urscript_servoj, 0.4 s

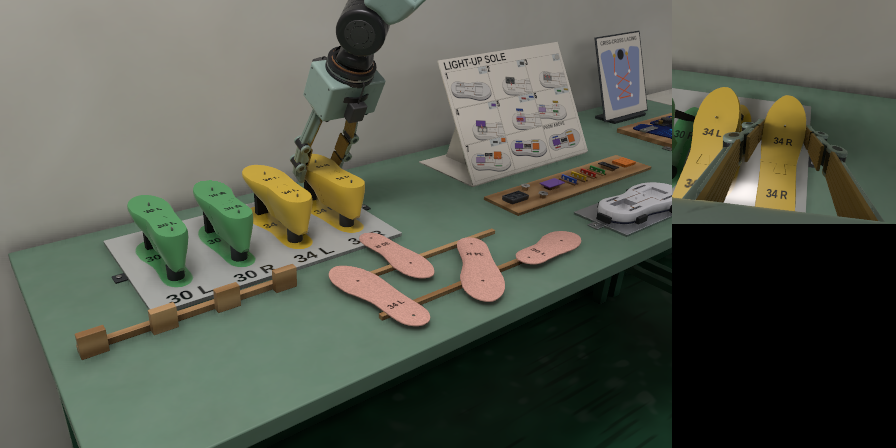R joints 65 44 89 -25 25 46, 396 -923 101, 1 -44 -90, -100 0 -1, 75. Torso joints 27. Camera 1027 97 570, -49 -75 -45, -83 55 0
servoj([1.1329, 0.7632, 1.5590, -0.4342, 0.4372, 0.8027])
rq_move(146)
set_torso([0.027])

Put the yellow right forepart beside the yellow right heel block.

rq_move(122)
